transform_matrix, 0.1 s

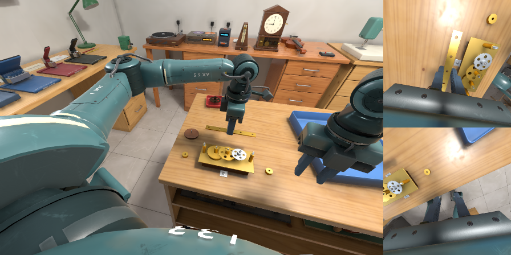R 418 -43 128, -1 0 -100, 17 -98 0, 34. L 493 190 83, 0 0 -100, -92 -40 1, 18. Base. Head 38 42. Camera 96 51 446, 59 46 -67, 61 -79 0
right matrix: 0.985 0.175 -0.006 0.418 0.175 -0.985 0.000 -0.043 -0.006 -0.001 -1.000 0.128; gripper: 0.034
left matrix: 0.403 -0.915 -0.005 0.493 -0.915 -0.403 -0.003 0.190 0.001 0.006 -1.000 0.083; gripper: 0.018
base: 0.000 0.000 0.000
head: 0.661 0.729

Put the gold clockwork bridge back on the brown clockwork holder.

right matrix: 0.920 0.392 -0.006 0.418 0.392 -0.920 -0.002 -0.043 -0.006 -0.001 -1.000 0.128
left matrix: 0.403 -0.915 -0.006 0.469 -0.915 -0.403 -0.004 0.179 0.001 0.007 -1.000 0.108; gripper: 0.009
head: 0.659 0.729
